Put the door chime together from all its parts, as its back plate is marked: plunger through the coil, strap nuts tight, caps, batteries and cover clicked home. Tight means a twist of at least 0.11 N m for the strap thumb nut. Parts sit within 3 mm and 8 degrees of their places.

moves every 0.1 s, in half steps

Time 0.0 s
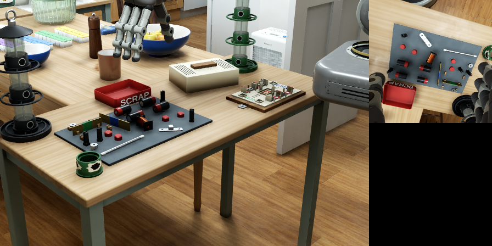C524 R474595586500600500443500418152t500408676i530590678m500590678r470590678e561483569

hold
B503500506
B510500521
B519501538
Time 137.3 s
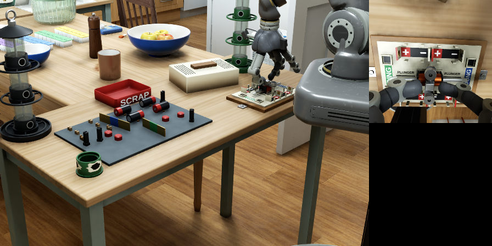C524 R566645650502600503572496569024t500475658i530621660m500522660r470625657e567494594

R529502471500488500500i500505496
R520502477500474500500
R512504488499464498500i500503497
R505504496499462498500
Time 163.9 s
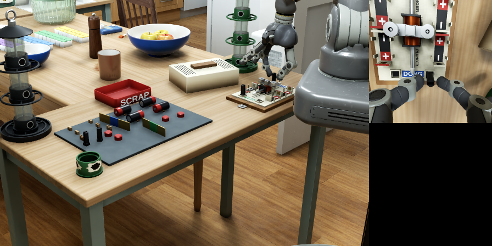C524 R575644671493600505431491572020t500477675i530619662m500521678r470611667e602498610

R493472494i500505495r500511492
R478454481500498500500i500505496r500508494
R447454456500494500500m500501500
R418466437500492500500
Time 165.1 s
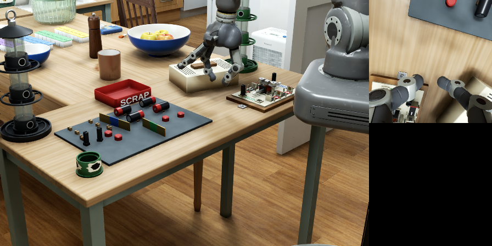C524 R525634632493600504417491556023t500476676i530622659m500522678r470624657e581489592

R401500425500486500500
R400500423499486503500
R402500422499484503500
R403500424500484500500
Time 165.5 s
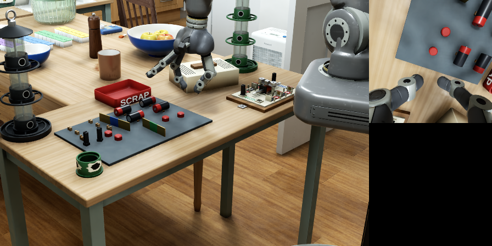C524 R500634612492600504411491544023t500476676i530622659m500522678r470624657e569491589

R401500425500486500500
R401500425501486502500
R400500423501486502500
R402500422499486503500e442530494
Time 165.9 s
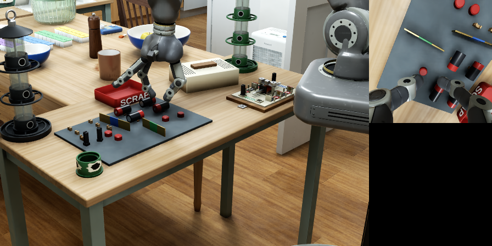C524 R477634595492600503407491535023t500476676i530623659m500522678r470624657e555495587

R401500425499486503500e442532494
R401498425501488502500e437536487
R400498423500488500500e433538480
R406502425500490500500e434540476
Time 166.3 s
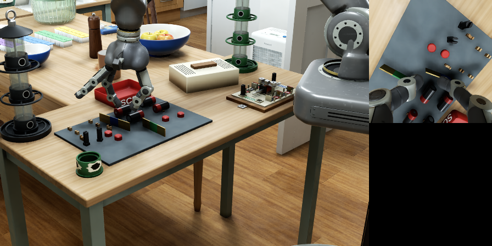C524 R455634578492600502404492526023t500476676i530623659m500522678r470624657e541504584

R413506432501492502500e440542475
R427512442499492503500
R452522463499494503500
R475526483
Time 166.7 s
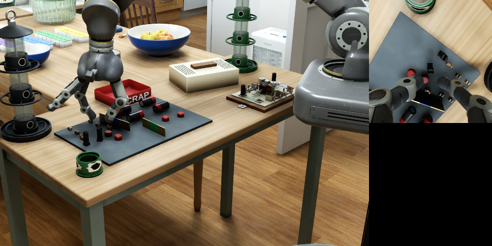C524 R442638567492600502403492521023t500476676i530623659m500522678r470624657e529513579

R490516493
hold
hold
hold
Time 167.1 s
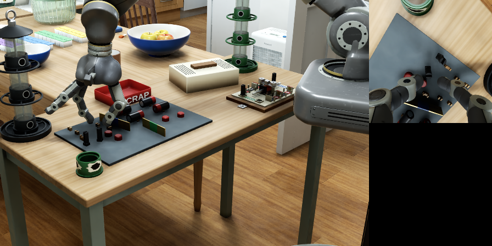C524 R441639566491600502403491521023t500476676i530623659m500522678r470624657e527515579

hold
hold
R500502500500498500500
R500514500500486500500
R501526502500476500500
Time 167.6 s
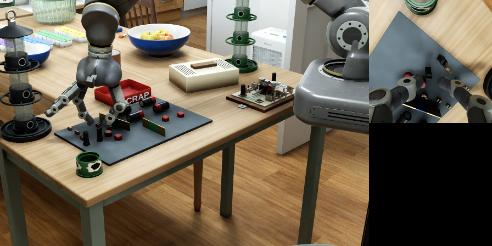C524 R441641566491600501401491514023t500476676i530623659m500522678r470624657e527515580

R501530502500484500500
R500528500
R499516498
hold
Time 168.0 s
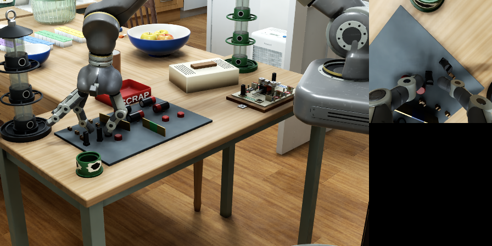C524 R441646566491600501401491509023t500476676i530623659m500522678r470624657e525518581

hold
Rt500505500i500502498m500497501
Rm500496501
R501500502500498500500t500505500m500495500
Rt500505500m500494500
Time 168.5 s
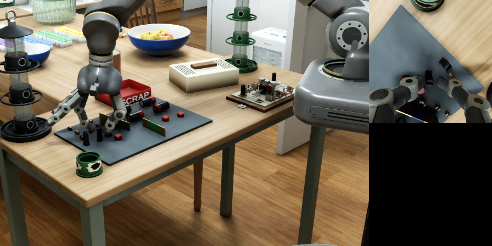C524 R441646567491600501401491509015t500480676i530622660m500519678r470624657e525518581

R500500500t500505500m500494500
Rt500505500m500494500
Rt500503498m500494497
Rt500509496i500499500m500485493r500495504
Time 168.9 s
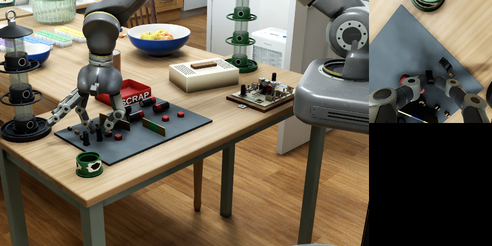C524 R441646567491600501401491509009t500483676i530622660m500515679r470624657e525518581

Rt500515493i500496503m500476488r500493506
Rt500517493i500493505m500475488r500492506
R500496500t500517492i500494504r500492506
R503476503501502502500i500497502r500492506
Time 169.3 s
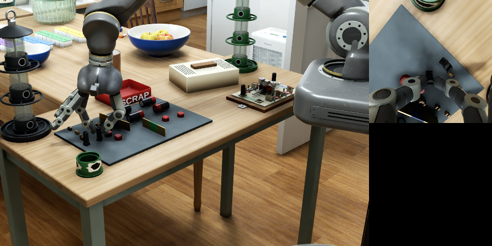C524 R441646567491600501401491509007t500484676i530611668m500514678r470617663e525518581

R513452509i500499500m500475488r500492505
R541438527501506502500t500516493r500492505
R568442548503510501500r500492505
R588458561503510501500i500504497r500492505
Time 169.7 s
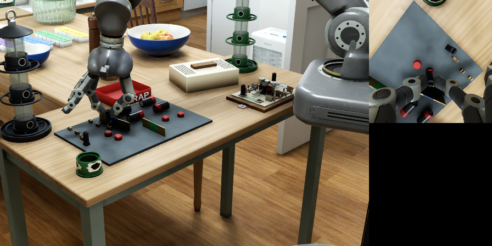C524 R449634572489599503401489513007t500484675i530603673m500514678r470606671e536507581

R597476567503512501500r500492505
R601490570505514502500
R600496568505514502500
R602500567504514500500e565464503
